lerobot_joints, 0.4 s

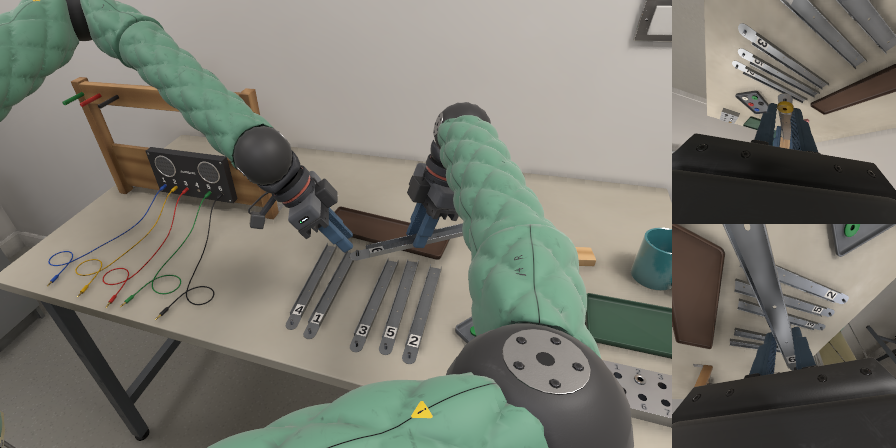R joints 88 12 -93 70 108 -92 -107, 845 105 147, -32 9 -94, -25 -97 0, 23. L joints 112 49 -122 126 62 -49 -119, 716 143 173, 48 -25 -84, 47 88 0, 21. Torso joints 655. Camera 445 -411 679, 33 72 -61, 88 -47 -8
{"right_j1.pos": 88.4, "right_j2.pos": 12.1, "right_j3.pos": -93.2, "right_j4.pos": 70.3, "right_j5.pos": 107.9, "right_j6.pos": -91.5, "right_j7.pos": -107.4, "right_grip.pos": 21, "left_j1.pos": 112.0, "left_j2.pos": 48.8, "left_j3.pos": -122.1, "left_j4.pos": 126.2, "left_j5.pos": 61.7, "left_j6.pos": -49.2, "left_j7.pos": -119.0, "left_grip.pos": 19, "t1.pos": 654.7}

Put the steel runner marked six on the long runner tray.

{"right_j1.pos": 88.4, "right_j2.pos": 12.1, "right_j3.pos": -93.2, "right_j4.pos": 70.3, "right_j5.pos": 107.9, "right_j6.pos": -91.5, "right_j7.pos": -107.4, "right_grip.pos": 0, "left_j1.pos": 110.7, "left_j2.pos": 47.1, "left_j3.pos": -121.5, "left_j4.pos": 123.8, "left_j5.pos": 60.9, "left_j6.pos": -48.6, "left_j7.pos": -118.2, "left_grip.pos": 15, "t1.pos": 654.7}
